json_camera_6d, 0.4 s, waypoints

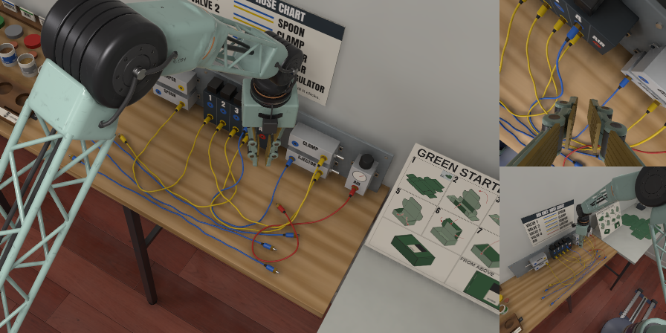R 31 -26 1385, -6 56 82, 100 1 7, 19. Base. Camera 2098, 5 -57 -82
{"arm": {"position": [0.031, -0.026, 1.385], "rotation": [-0.034, -0.826, 0.563, 0.998, 0.006, 0.069], "gripper": 0.019}, "base": [0.000, 0.000, 0.000]}

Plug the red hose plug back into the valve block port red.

{"arm": {"position": [0.087, 0.050, 1.355], "rotation": [-0.498, -0.727, 0.473, 0.865, -0.385, 0.321], "gripper": 0.019}, "base": [0.000, 0.000, 0.000]}
